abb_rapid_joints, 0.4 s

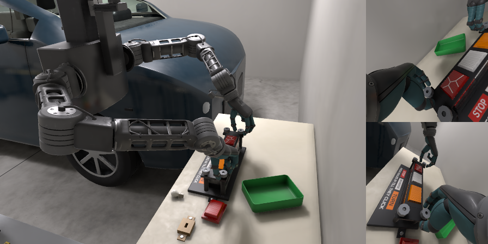R joints 91 47 -103 86 115 -46 -41, 600 -172 964, 2 -1 -100, 37 93 0, 34, tips 15 22 124, 24 71 125, 7 72 125, -10 40 66. L joints 93 43 -106 101 60 -51 54, 598 131 964, -1 1 -100, -95 30 1, 34, tips 15 -22 125, 24 -71 126, 6 -71 125, -10 -40 66. Torso joints 365. Base. Camera 770 -866 1517, -36 82 -45, 93 37 -6
T_ROB_R: MoveAbsJ [90.7,46.7,-103.1,85.5,114.6,-46.2,-41.4], vmax, fine, tool0;
T_ROB_R: g_MoveTo 34.2;
T_ROB_R: Set_thumb [14.7,22.3,124.3];
T_ROB_R: Set_index [23.9,71.5,125.3];
T_ROB_R: Set_middle [6.7,71.6,124.9];
T_ROB_R: Set_ring [-9.9,40.4,65.9];
T_ROB_L: MoveAbsJ [93.0,43.0,-105.5,101.1,59.9,-51.3,53.7], vmax, fine, tool0;
T_ROB_L: g_MoveTo 34.1;
T_ROB_L: Set_thumb [15.2,-22.2,124.6];
T_ROB_L: Set_index [23.9,-71.5,125.5];
T_ROB_L: Set_middle [6.2,-71.1,124.8];
T_ROB_L: Set_ring [-9.8,-40.2,65.7];
Set_torso [365.0];
Set_base [0.0,0.0,0.0];

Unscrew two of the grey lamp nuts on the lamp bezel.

T_ROB_R: MoveAbsJ [102.5,47.5,-118.4,97.7,86.1,-33.2,14.3], vmax, fine, tool0;
T_ROB_R: g_MoveTo 34.0;
T_ROB_R: Set_thumb [14.3,22.6,124.3];
T_ROB_R: Set_index [23.9,71.6,125.3];
T_ROB_R: Set_middle [6.7,72.2,125.0];
T_ROB_R: Set_ring [-9.9,40.5,65.6];
T_ROB_L: MoveAbsJ [91.4,44.6,-103.4,92.8,91.9,-40.8,-1.8], vmax, fine, tool0;
T_ROB_L: g_MoveTo 34.4;
T_ROB_L: Set_thumb [15.0,-22.3,124.6];
T_ROB_L: Set_index [23.9,-71.4,125.5];
T_ROB_L: Set_middle [6.1,-71.6,124.8];
T_ROB_L: Set_ring [-9.8,-40.3,65.4];
Set_base [-0.2,0.0,0.0];
